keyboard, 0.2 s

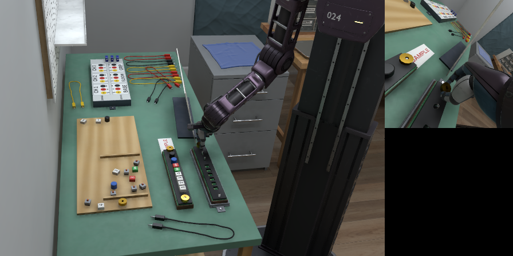R 90 851 1221, 0 100 -1, -22 0 98, 10, tips 12 24 104, 13 55 105, 6 37 53, -8 34 48, -18 34 44. Base. Camera 896, 4 54 84, 100 -7 0

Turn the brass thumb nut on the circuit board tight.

> r1 q6 x10 thumb -1 -11 3 index -1 9 3 middle 0 1 0 little 0 0 -1
